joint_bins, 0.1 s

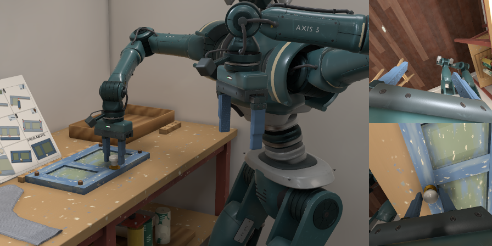R joints 93 67 -117 120 -101 68 -162, 364 -289 49, 0 1 -100, 61 -80 0, 42. L joints 12 108 6 122 115 -96 32, 310 379 303, 0 0 -100, 0 -100 0, 110. Torso joints 417. Base. Camera 788 1228 583, -38 -89 -26, -92 39 1

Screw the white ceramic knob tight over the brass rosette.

128 128 128 128 128 128 128 4 128 128 128 128 128 128 128 255 128 128 128 128
